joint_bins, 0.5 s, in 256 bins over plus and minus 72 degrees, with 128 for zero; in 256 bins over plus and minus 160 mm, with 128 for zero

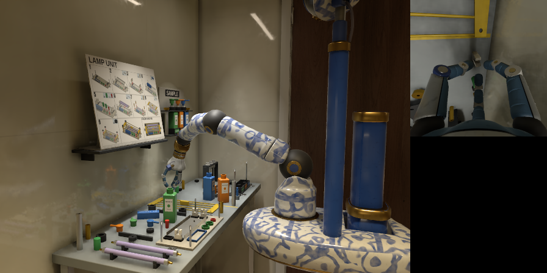R joints 1 61 -49 66 57 58 -25, 669 -259 58, 30 -4 -95, 84 -47 28, 24, tips 0 -20 147, 17 10 147, -17 10 146. Torso joints 527. Base. Camera -36 1140 430, 35 -93 -8, -94 -35 0

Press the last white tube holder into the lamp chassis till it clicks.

129 132 131 127 129 124 126 53 128 127 128 129 128 128 128 128 128 128 128 128 128
